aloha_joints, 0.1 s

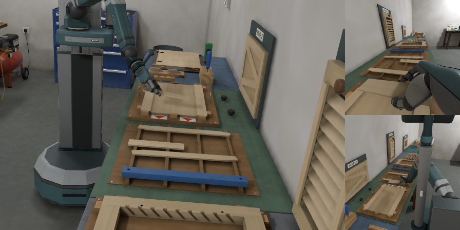R joints -33 57 90 -23 60, 647 426 102, 14 71 -69, 98 -18 0, 26, tips 14 19 124, 15 74 125, 6 45 63. Torso joints 692. Base. Camera 2255 266 643, -92 13 -37, 11 99 8
[-0.576, 0.995, 1.563, -0.403, 1.044, 0.27, 0.014, 0.019, 0.124, 0.015, 0.074, 0.125, 0.006, 0.045, 0.063, 0.692, 0.000, 0.000, 0.000]

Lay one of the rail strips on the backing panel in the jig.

[-0.605, 1.099, 1.432, -0.384, 1.046, 0.11, 0.015, 0.031, 0.122, 0.016, 0.062, 0.123, 0.006, 0.046, 0.063, 0.692, 0.000, 0.000, 0.000]
